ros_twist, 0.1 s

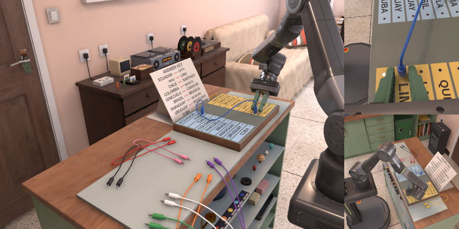R 428 -267 69, 1 71 -70, 100 -1 0, 19. Base. Camera 38 799 562, 56 -71 -43, -80 -60 -4

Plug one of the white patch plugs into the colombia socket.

twist: {linear: {x: 0.000, y: -0.057, z: 0.079}, angular: {x: -0.17, y: 0.03, z: 0.04}}
gripper: {position: 0.019}
cmd_vel: {linear: {x: 0.000, y: 0.000}, angular: {z: 0.00}}
